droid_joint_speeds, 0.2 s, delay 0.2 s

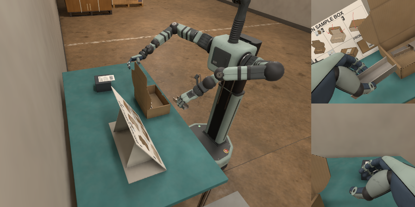R joints 123 78 37 100 1 6 -26, 594 -371 163, 50 63 -59, 84 -52 16, 36, tips 13 15 104, 18 63 105, 3 64 105, -11 64 102. L joints 124 44 53 114 36 8 -17, 531 122 159, -2 -39 -92, -100 4 1, 27, tips 13 -17 104, 18 -57 105, 3 -57 105, -11 -57 102. Torso joints 753. Base. Camera 1152 774 854, -44 -65 -63, -85 53 5

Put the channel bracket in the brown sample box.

[-0.02, -0.14, 0.10, 0.23, 0.19, 0.52, 0.74, 0.56, 0.000, 0.000, 0.000, 0.000, 0.000, 0.000, 0.000, 0.000, 0.000, 0.000, 0.000, 0.000, -0.17, -0.74, 0.15, -0.50, 0.01, -0.02, 0.32, 0.85, 0.000, 0.000, 0.000, 0.000, 0.000, 0.000, 0.000, 0.000, 0.000, 0.000, 0.000, 0.000, 0.000, 0.000, 0.000, 0.00]
